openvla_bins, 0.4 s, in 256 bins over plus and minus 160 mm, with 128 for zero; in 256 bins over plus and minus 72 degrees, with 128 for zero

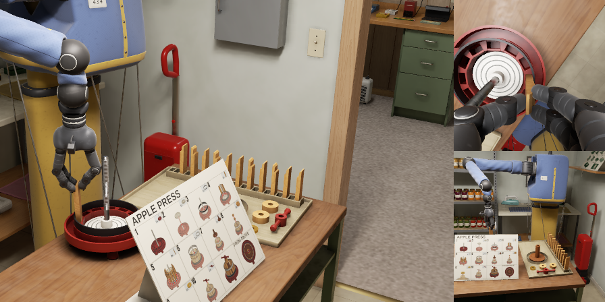R -408 87 1774, -6 89 45, -100 -5 -4, 3, tips 0 -14 176, 15 11 178, -15 12 178. Camera 948, 5 -93 -37

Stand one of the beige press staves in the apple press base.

129 128 128 128 128 128 1 128 128 128 128 128 128 128 127 128
